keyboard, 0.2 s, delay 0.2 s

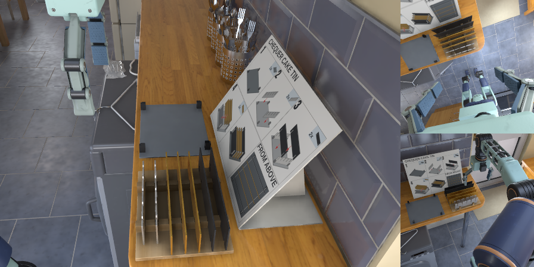R -150 271 453, 0 100 0, 8 0 -100, 138. Base. Camera 604, 3 62 79, 100 -5 0

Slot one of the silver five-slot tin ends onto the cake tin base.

B -2 30 0.6
